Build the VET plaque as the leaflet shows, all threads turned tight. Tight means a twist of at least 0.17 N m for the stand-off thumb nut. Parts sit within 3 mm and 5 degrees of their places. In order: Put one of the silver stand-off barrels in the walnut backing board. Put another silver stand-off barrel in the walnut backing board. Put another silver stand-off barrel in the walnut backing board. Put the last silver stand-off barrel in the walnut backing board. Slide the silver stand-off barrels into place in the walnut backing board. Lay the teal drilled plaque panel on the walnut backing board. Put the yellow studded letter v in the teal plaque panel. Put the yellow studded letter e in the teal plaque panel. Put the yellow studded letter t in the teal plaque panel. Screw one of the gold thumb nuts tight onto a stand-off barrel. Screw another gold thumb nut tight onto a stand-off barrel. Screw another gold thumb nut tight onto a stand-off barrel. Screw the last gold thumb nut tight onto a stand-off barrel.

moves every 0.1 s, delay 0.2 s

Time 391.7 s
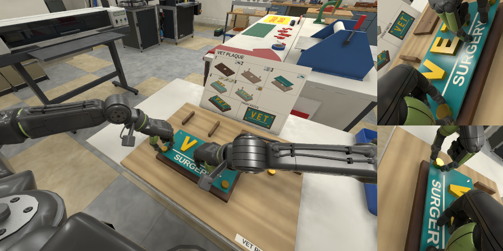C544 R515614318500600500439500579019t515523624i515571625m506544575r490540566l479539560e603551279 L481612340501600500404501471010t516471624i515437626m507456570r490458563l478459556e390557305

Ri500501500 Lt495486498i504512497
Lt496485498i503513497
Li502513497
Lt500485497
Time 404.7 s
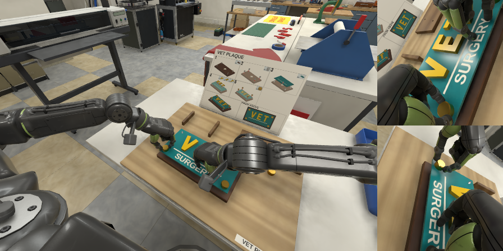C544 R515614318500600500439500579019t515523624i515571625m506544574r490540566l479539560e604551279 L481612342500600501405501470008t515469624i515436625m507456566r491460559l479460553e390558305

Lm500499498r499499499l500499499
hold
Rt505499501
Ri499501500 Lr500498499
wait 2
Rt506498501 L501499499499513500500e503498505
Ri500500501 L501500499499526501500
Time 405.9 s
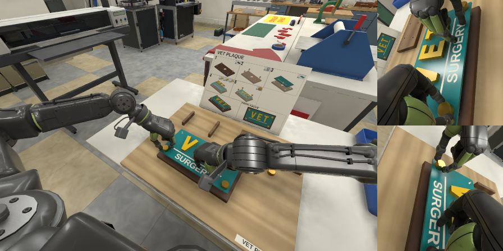C544 R515614318500600500439500579019t515523624i515570626m506544574r490540566l479539560e604551279 L482612342500600501400500505008t519469624i515437625m507455563r490457556l478459551e393559308

Rt505499501
L500500499500500500500
L500500500500502500500
Ri499502500 L500500500500514500500
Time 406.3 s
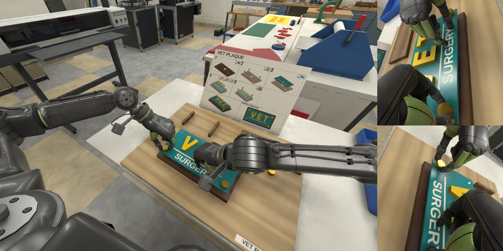C544 R515614318500600500439499579019t515523624i515570626m506544574r490540566l479539560e604551279 L482612342500600501401500516008t519469624i515437625m507455563r490457556l478459551e394560310

L501500500500523500500t498462481i508541477
L501500501500518500500
hold
hold
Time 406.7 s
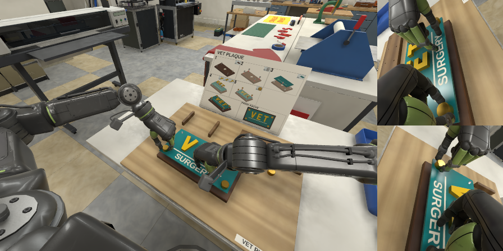C544 R515614318500600500439500579019t514524624i515571626m506544574r490540566l479539560e604551279 L481612342501600501407500536007t520468624i515437625m507455563r490457556l478459551e397562313

Ri500501499
Rt506497501 L502500502500502500500
Ri501501500 L502500503500513501500t497464482
Ri501500500 L502500504500523501500
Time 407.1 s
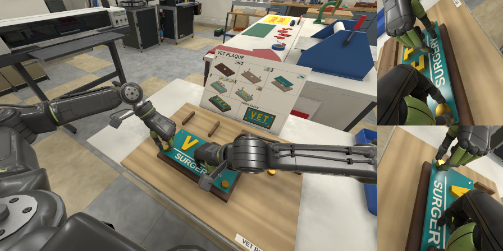C544 R515614318500600500439500579019t514524624i515571625m506544575r490540566l479539560e604551279 L481612342500600501408500540006t519467623i516437625m507455563r490457556l478459551e398562315

Ri500499501 L503500505501517500500
Lt502466481i506536479
Rt506496502 L504500507501500499500t501472484i505529482
R502515498t505496501i500499500
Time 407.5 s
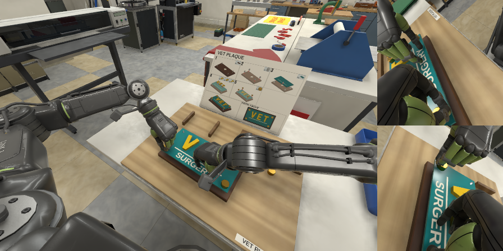C545 R513615313501600500440500580018t514524624i515572625m506544575r490540566l479539560e601552274 L479613336499600500421500561000t519457620i518449622m507455563r490457556l478459551e401565314

Lt495505505i498495504m499501512r500503510l501502509
Rt504496501 Lt495504504i498496503
Ri501498500 L504500507t495514503i497487502m500500506r500502505l500501505
Rt503496501 L503494506t494524502i498482500m500500502r500500502l500500502
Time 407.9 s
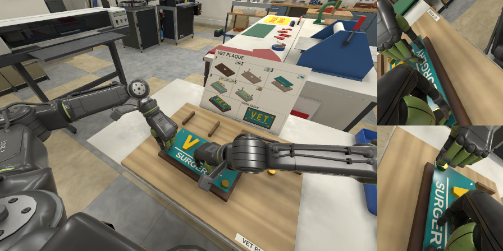C545 R513615313500600500440500580019t516523624i515571625m506544574r490540566l479539560e601553274 L479613336500600500421500561000t520457622i517446625m506457569r490459561l479460555e401565315

L502487506501498500500t492527501i498481499m500500501r500500502
Rt501497501 L501489503500492500500i500490500r500500502
L501494501500486500500t499503499i500499500
Rt500498501 L500497500501483500500t501496500
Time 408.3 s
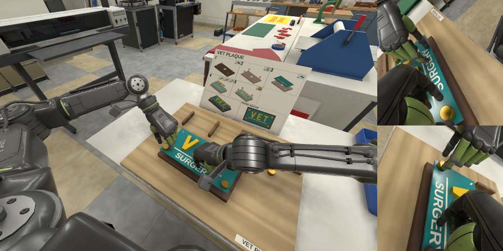C544 R515614318500600500439500579020t518522624i516570625m506544574r490540566l479539560e603551279 L482608343500600501419500559023t514480625i515427625m506457574r490460566l479461559e403563319

Rt499498501 L500498500501482500500i500503500
L501498500500482500500t501497500
Rt498499501 L501498501500482499500t501498500
L501499501501482499500
